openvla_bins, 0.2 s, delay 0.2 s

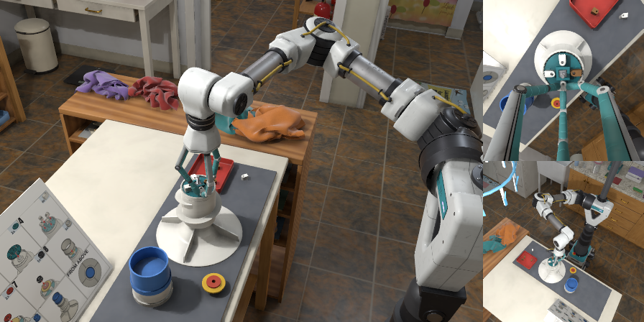R -95 75 1139, -4 78 63, 99 10 -6, 8, tips 0 -13 199, 10 6 198, -7 3 198. Base. Camera 979, 4 -77 -63

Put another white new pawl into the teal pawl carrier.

128 128 128 128 128 128 10 127 119 130 136 138 133 124 130 129 128 128 128
